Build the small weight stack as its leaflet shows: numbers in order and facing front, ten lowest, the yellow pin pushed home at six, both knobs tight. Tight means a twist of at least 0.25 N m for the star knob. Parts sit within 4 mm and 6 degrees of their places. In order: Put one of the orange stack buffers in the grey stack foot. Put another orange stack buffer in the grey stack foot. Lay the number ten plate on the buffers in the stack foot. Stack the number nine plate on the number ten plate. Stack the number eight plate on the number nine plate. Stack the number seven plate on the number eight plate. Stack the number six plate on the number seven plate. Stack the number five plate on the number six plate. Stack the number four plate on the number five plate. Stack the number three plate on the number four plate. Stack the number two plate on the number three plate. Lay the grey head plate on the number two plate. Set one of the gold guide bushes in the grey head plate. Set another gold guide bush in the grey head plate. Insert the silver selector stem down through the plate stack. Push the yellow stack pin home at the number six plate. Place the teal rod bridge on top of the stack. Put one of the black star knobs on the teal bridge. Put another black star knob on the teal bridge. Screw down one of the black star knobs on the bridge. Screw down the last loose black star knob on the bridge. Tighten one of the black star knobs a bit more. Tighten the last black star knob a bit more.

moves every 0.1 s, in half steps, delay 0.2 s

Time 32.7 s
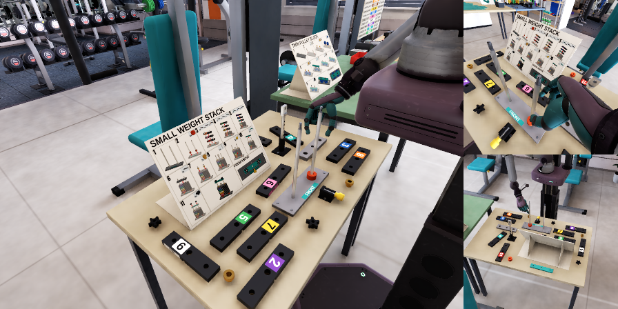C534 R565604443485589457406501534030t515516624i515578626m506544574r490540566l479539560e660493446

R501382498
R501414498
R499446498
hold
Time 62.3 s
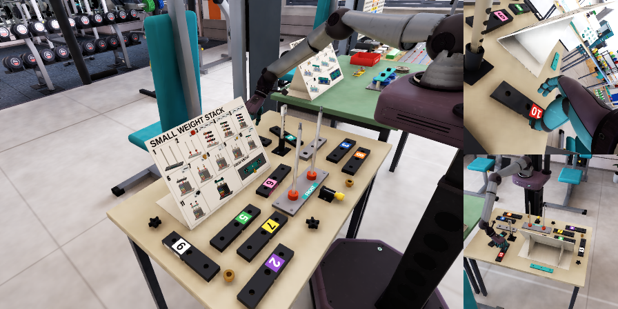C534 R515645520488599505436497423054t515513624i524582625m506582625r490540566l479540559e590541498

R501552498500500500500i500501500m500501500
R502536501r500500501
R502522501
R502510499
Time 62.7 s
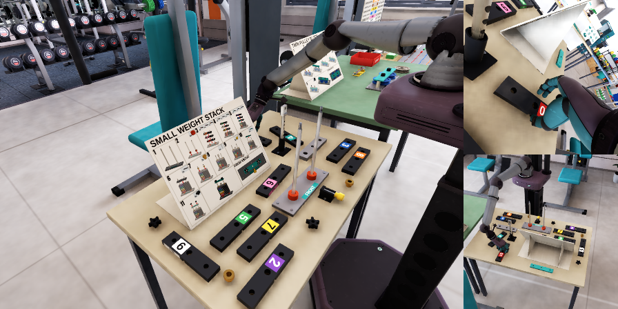C534 R514653520489599505436496423051t515515624i524580625m506581625r490540566l479540559e589548496

hold
hold
hold
Rt500506500i500495500m500495500
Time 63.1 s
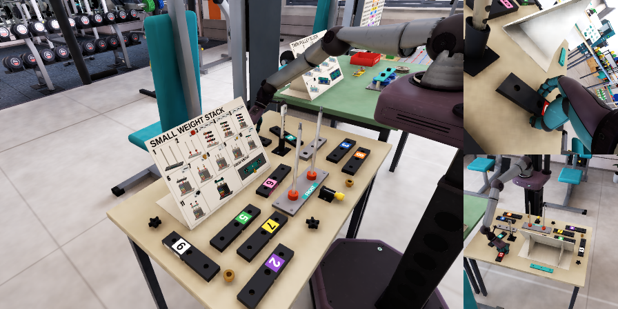C534 R514656520489599505436497423055t515512624i524582625m506582625r490540566l479540559e588552496

hold
Ri500495500m500495500
Rt500504500i500495500m500495500
Rt500504500i500495500m500495500
Rt500501500i500499500m500499500
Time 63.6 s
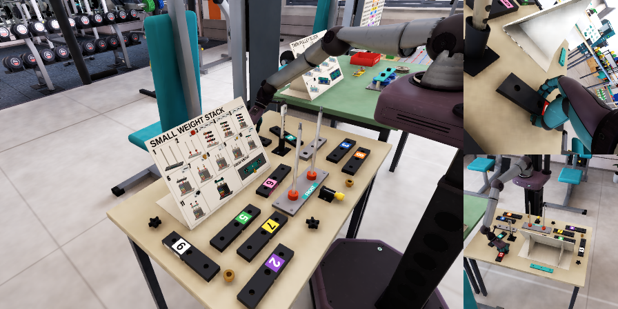C534 R514657520489599505436497423044t515517624i524576625m506576625r490540566l479540559e588552496

Rt501516497i499493499m500494498r500500498l500500499
Rt503531491i498486497m499486495r500500497l500500497
Rt504541485i498479495m499481493
Rm499481493r500500497
Rt504540485i498477494m500478493r500500497l501501498
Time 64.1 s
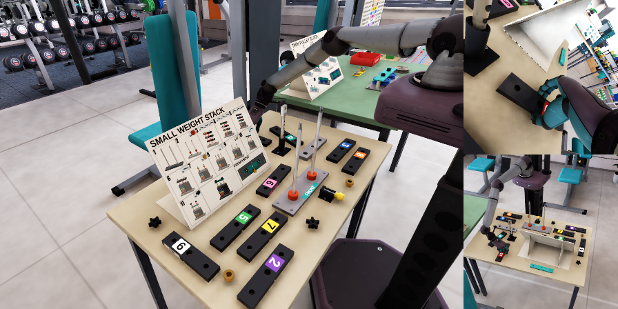C534 R515657520489599505436497423040t515520624i523575625m506575625r490540564l479540557e588552496

R501494498l501501498
R501486498r500500497l501501498
R502478499t504541484i498478494l500500498
R502466501r500501497l500500498
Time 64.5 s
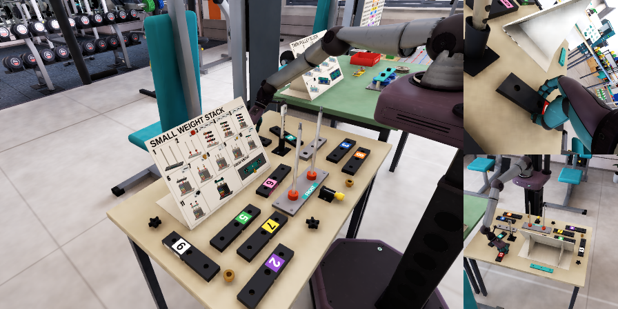C534 R514656520489599505436497423040t515520624i524574625m507574625r490540561l479541554e588551496

R502452501
R501450502m498479492r500501498l500501498
R502454499
R502466499r500501498
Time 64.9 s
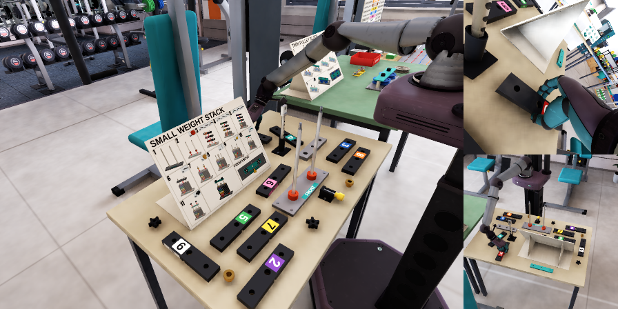C534 R514651520489599505436497423040t515520624i524574625m507574626r490541558l479541552e589546497

R502476499
hold
Rr499502499
hold
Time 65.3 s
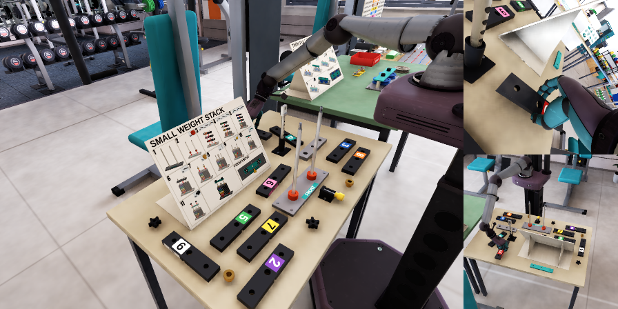C534 R514648520489599505436497423040t515520624i524574625m506574625r490542556l478542551e590543497

hold
R502480499500496500500
R502464501500492500500
R502434501500484500500
R502408501500478500500
R502380499500470500500
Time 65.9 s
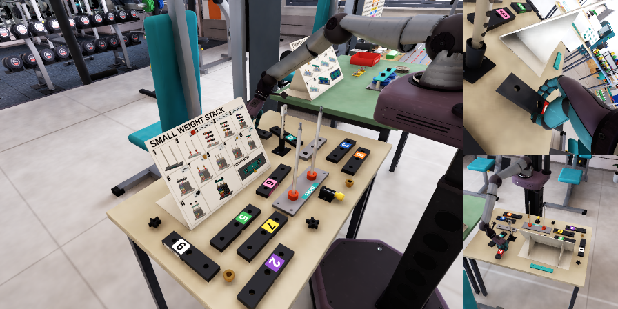C534 R514645520489599505438497422040t515520624i524574625m506574625r490543556l478542551e590540497

R502362499500466500500
R504350501500462500500
R504348501500462500500
R504348501500460500500
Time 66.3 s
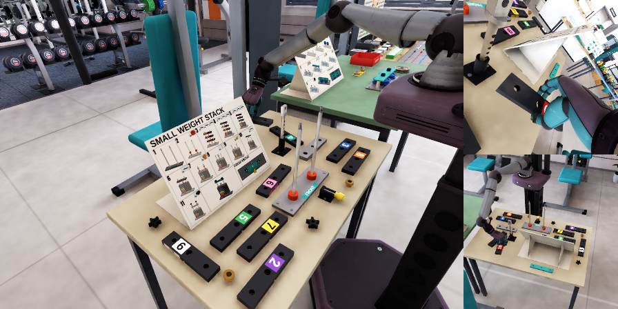C534 R514626520488599503452497412040t515520624i524574625m506574625r490543556l478542551e589529496

R504348499500460500500
R505350495500460500500
R507358490498462499500
R515378469498462499500
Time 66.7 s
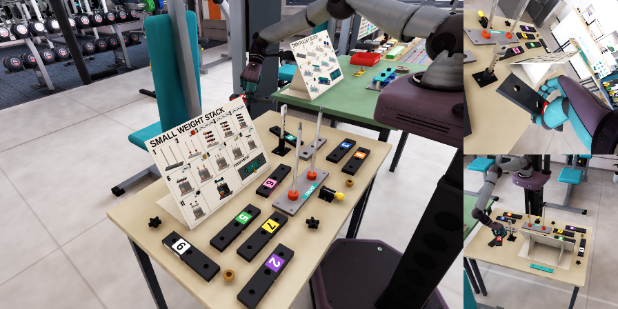C534 R515602520487599501474497403040t515520624i524574625m506574625r490543556l478542551e588519493

R526402447498460499500e497436474
R538432417500460500500
R549456395500460500500
R555474379500462500500
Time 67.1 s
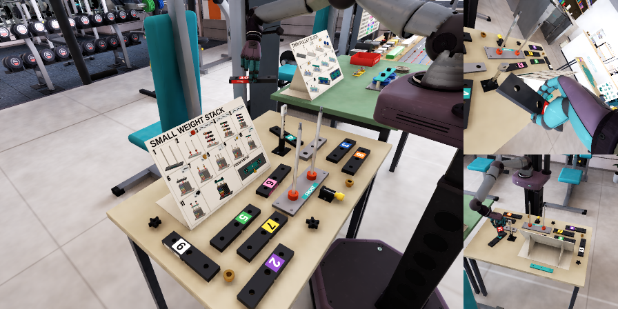C534 R516585516487599497494497400040t515520624i524574625m506574625r490543556l478542551e587513491

R560482371500462500500
R561484368501460498500
R559484365499460498500
R559484365498460499500
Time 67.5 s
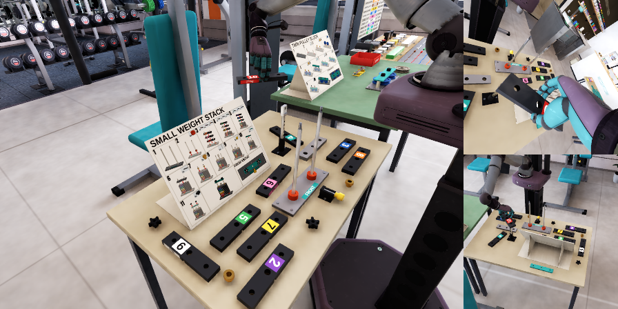C534 R525580494488599495519498402040t515520624i524574625m506574625r490543556l478542551e594492483

R559486367498460499500
R559484367500460500500
R559484367500460500500e510448451
R559484367500462500500e508452448
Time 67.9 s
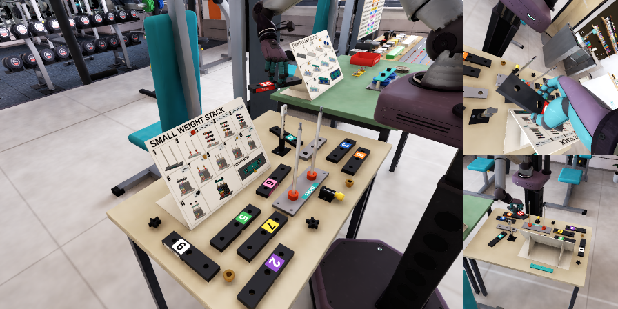C534 R535578472490599493542497409040t515520624i524574625m506574625r490543556l478542551e597481476

R560484369498462499500e506456450
R560486371498462499500e504464451
R556486377498462499500e501468454
R550492391500468500500e496478462
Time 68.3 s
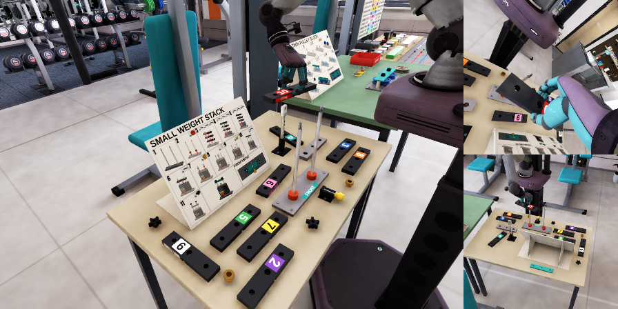C534 R544577449492599491562498421040t515520624i524574625m506574625r490543556l478542551e599473467

R539496413500474500500e492486471
R529502444500484500500e490496483
R518502468498490499500e492500491
R510500486
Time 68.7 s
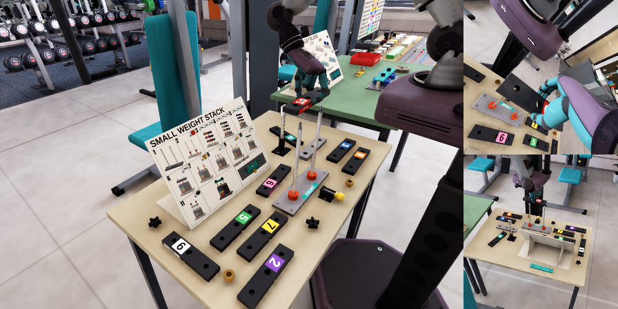C534 R552577431494599490575497434040t515520624i524574625m506574625r490543556l478542551e598469461

hold
hold
hold
hold
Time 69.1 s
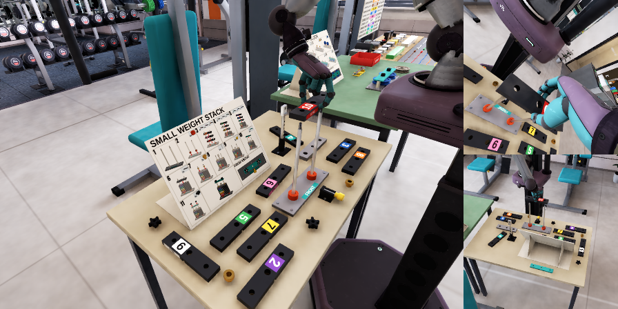C534 R553578428495599489577497436040t515520624i524574625m506574625r490543556l478542551e597470461

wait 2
R502498501
R502502499502500501500
R502510499
R502518499
R504522499
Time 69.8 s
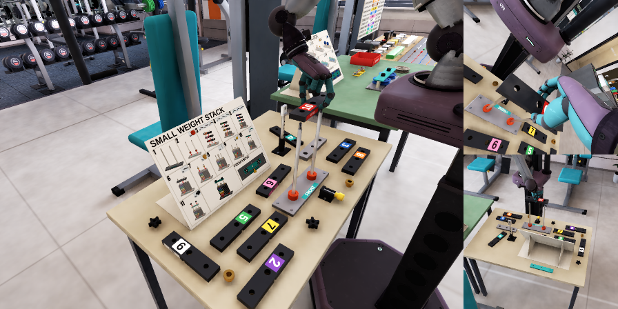C534 R553579428495599489577497436040t515520624i524574625m506574625r490543556l478542551e597470461

R504524499
R504524499
R504524501
R504526501
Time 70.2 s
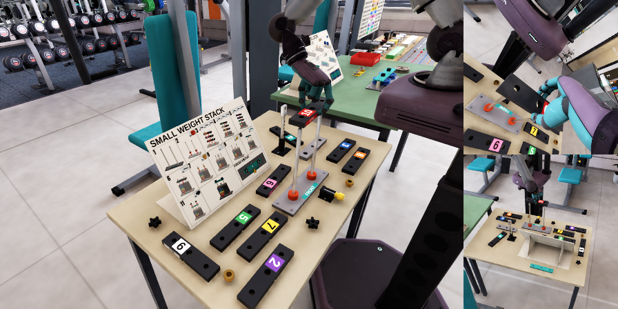C534 R553584428495599489577497436040t515520624i524574625m506574625r490543556l478542551e594473463

R502528501
R502540499
R504556501
R504578501
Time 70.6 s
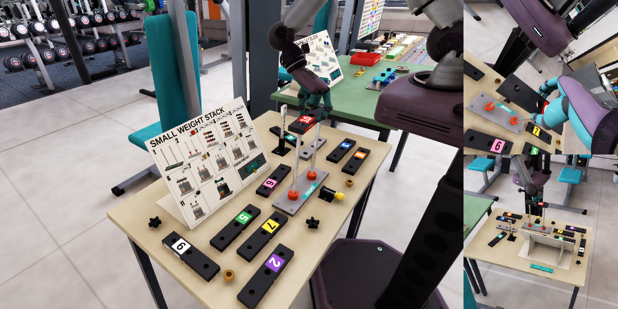C534 R553589428495599489577497436040t515520624i524574625m506574625r490543556l478542551e591476465

R504596501
R504608499e440574520
R504612501e437580515
R504612501
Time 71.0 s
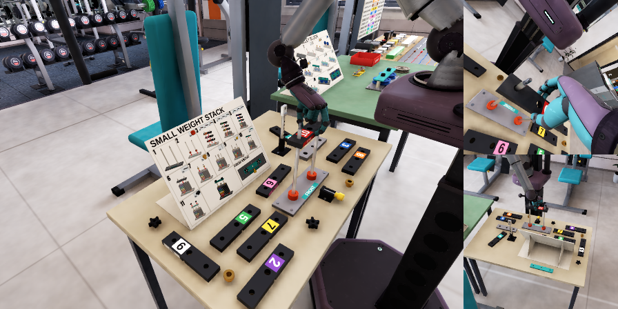C534 R553604428495599489577497436040t515520624i524574625m506574625r490543556l478542551e582487469

R504610501
R504612501
R504610501
R504602501
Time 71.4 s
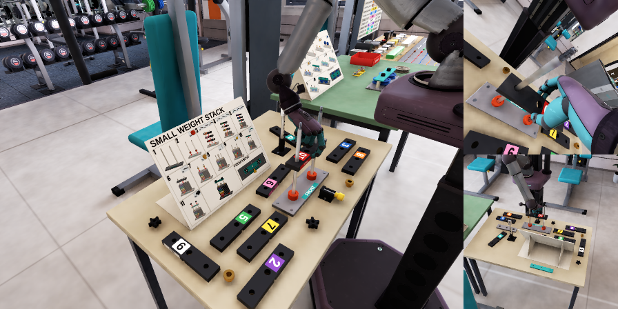C534 R553624428495599489577497436040t515520624i524574625m506574625r490543556l478542551e572502472

R504590501
R504568501502500501500
R504548501
R504526501
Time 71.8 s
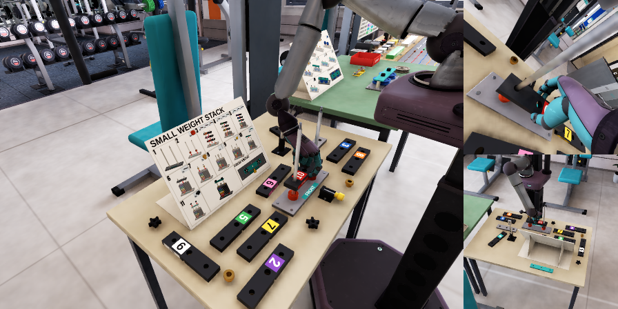C534 R553643428495599489577497436040t515520624i524574625m506574625r490543556l478542551e566516473

R504512501
hold
R504500501t502532490i498484496m500484494
Rt501511498i499494499m500494498
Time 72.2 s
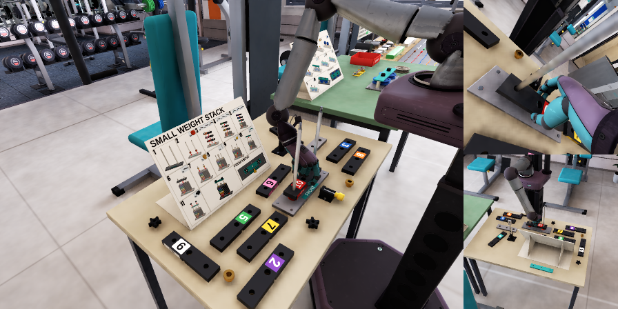C534 R553648428495599490577497436040t515520624i524574625m506574625r490543556l478542551e565520473

Rt500499500i500501500m500501500
Rt500497500i500503500m500503500
Rt501496500i500505500m500505500
Rt501490500i500510500m500510500r500498504l500499502
Rt501493500i500507500m500507500r500499503l501498505
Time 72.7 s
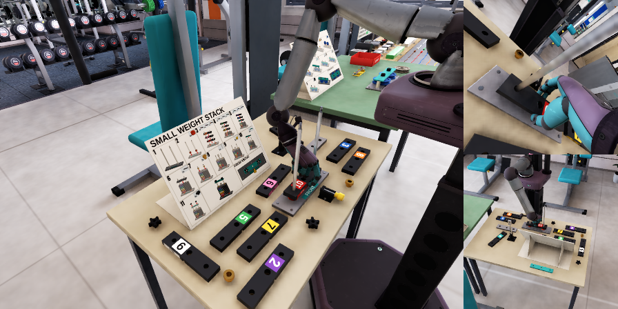C534 R553649428495599490577497436044t514517624i523576625m506576625r490543556l478542551e565520473

Rt500497500i500502500m500502500r500498507l500499504
Rt500501500r500500504l500499502
Rt500502500l500500502
Rr500500502
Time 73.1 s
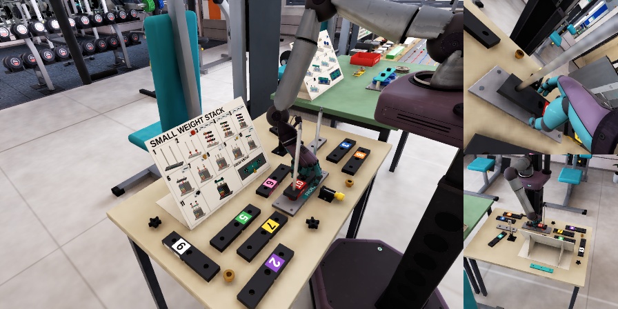C534 R553649428495599490577497436059t515510624i523583625m506584625r490541561l478540555e565520473

Rr500500502
Rr500500502l500500502
Rr500500502
hold
R502494499r500499501l501500501
R502488499r500499501
R502470499e505472495
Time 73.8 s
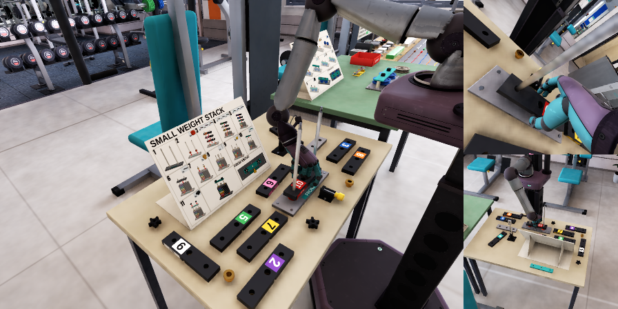C534 R553649428495599490577497436056t515511624i523582625m506582625r490541565l478540558e565520473

R502446501l500499501e514450496
R502416501t500497500i500503500m500503500e523428494
R502386501e537406494
R502364499e550392491
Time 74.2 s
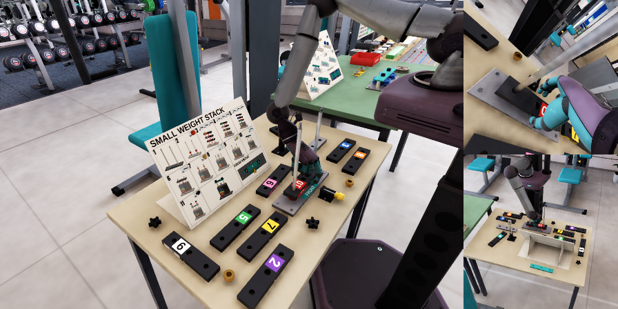C534 R553643428495599490577498436056t515511624i523582625m506582625r490540566l478539559e567513473

R502350501e561384484
R502344499e570384480
R502340499e576388474
R500344500e577396470
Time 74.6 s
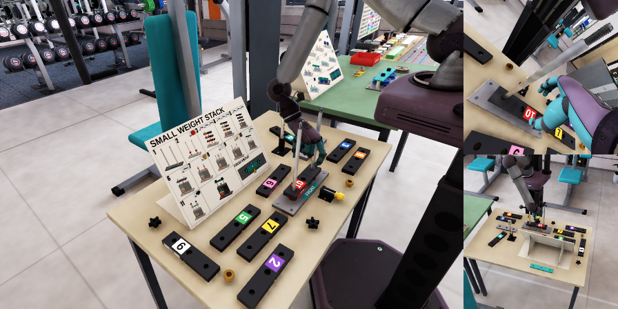C534 R553620428495599490577498436062t515509624i523585625m506585625r490540566l478539560e577493470

R495348503e574408465
R480368511
R461398520498498499500
R444448530
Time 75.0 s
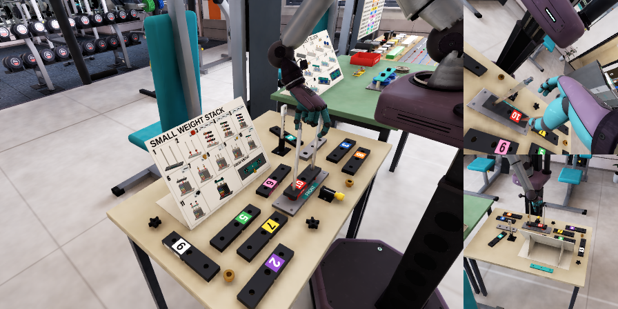C534 R552594429494599490577498436062t515509624i523585625m506585625r490540566l478539560e590477465

R436504536498496499500
R441560531
R458606523500496500500
R473634513500496500500
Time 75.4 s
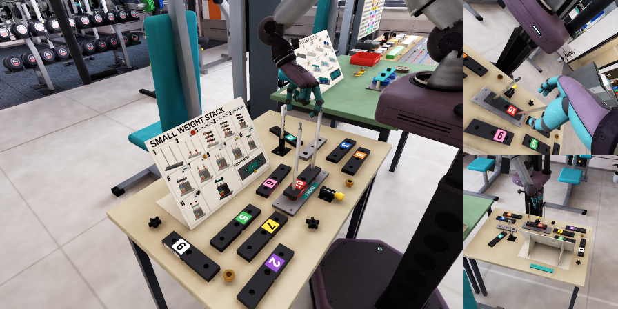C534 R543587433495599489578497437062t515509624i523585625m506585625r490540566l478539560e586481466

R487650509500496500500e427602521
R490656507499496502500e431608516
R492658506499496502500
R494650507499496502500
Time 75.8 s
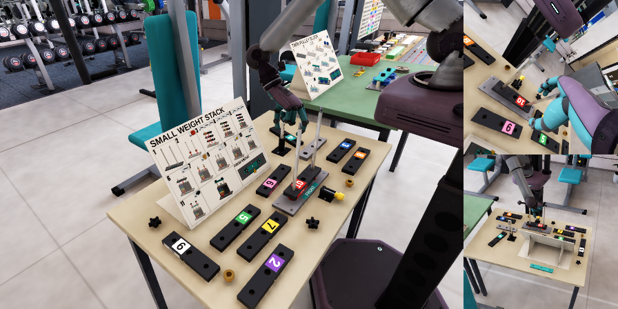C534 R538606436496599489579496439062t515509624i523585625m506585625r490540566l478539560e577493470

R495636505
R495610505501496502500
R497580503
R499550502
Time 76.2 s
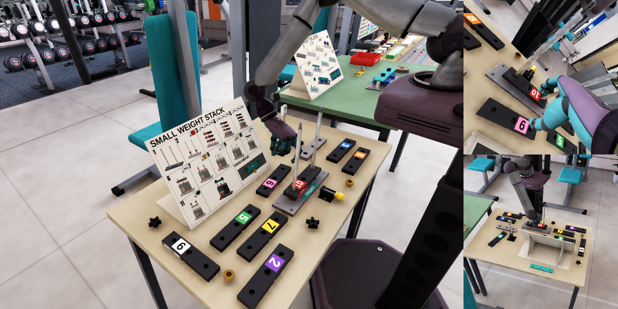C534 R536634437496599488580496441062t515509624i523585625m506585625r490540566l478539560e565517472

hold
R502508499500500500500
hold
hold
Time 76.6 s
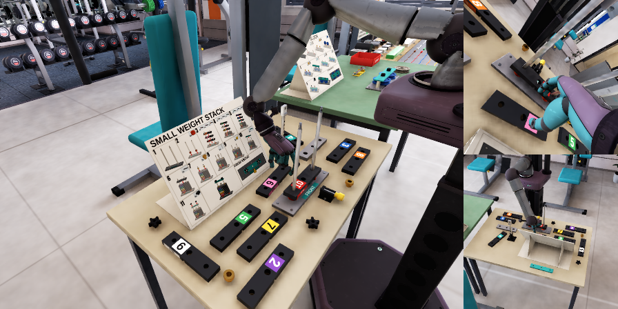C534 R536643437496599488581497442062t515509624i523585625m506585625r490540566l478539560e563522472

hold
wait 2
R499504502t500504500i500498500m500498500
R496512505t501515499i500493500m500493499r500500498l501501498
R489526509t500506500i500497500m500497500r500500499l501500500
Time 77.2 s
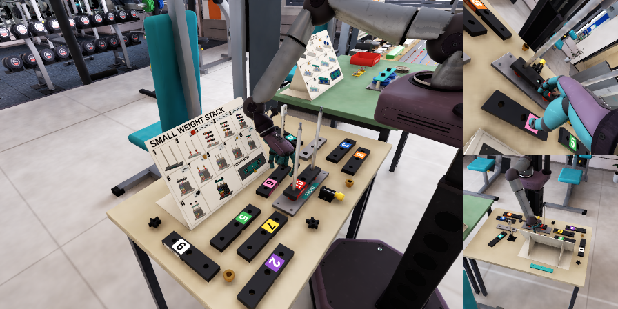C534 R535643437496599488581497442061t515509624i523585625m506585625r490540566l478539560e563522472

R484538512t501517498i500491500m500491499r500500498l501501498
R482546513t499493500i500501500m500501500r500500501l500500501
R484548512499500502500
R488542511
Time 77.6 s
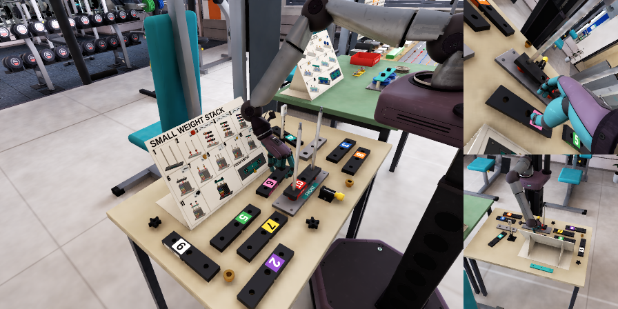C534 R533649439496599488581496442040t516523624i523577626m506577625r490540565l479539558e562528471

R493534509
R496522505
R498514501
hold
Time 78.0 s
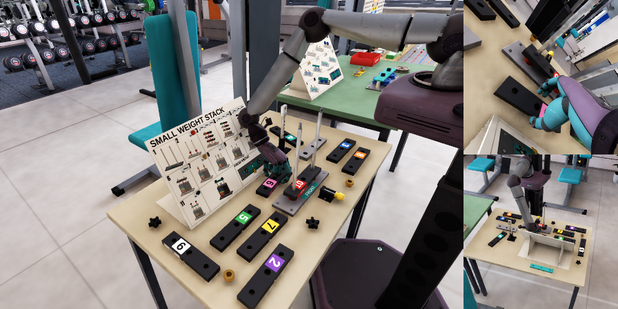C534 R531655441496599488581496441055t514512624i523581625m506581625r490540566l479539559e561535471

R502502499
hold
Rt501506500i500495500m500496500
hold
Rm500496500
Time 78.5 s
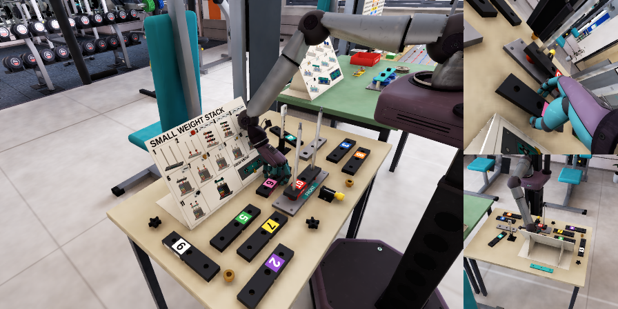C534 R531657441495599488581497442055t514512624i523581625m506581625r490540566l479539559e561536470

Rt500499500i500495500m500496500
Rt500499500i500495500m500496500
Ri500495500m500496501
Ri501500500m501496501
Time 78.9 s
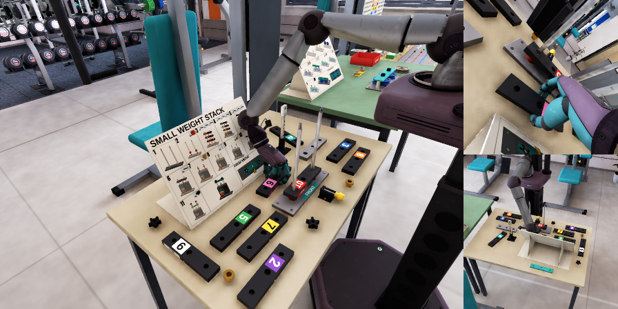C534 R530656441495599488581497442045t515515624i523575625m506576625r490540566l479539559e561536470

Ri500501500m501496500
Rt501509499i500495499m500497499
Rt502525495i499487497m499489496r500500497l500500498
Rt503539489i498480495m499482493l501500497
Rt504541486i498478494m499480492r500500497
Rt504542486i497477494m499479492r500500497l501501497
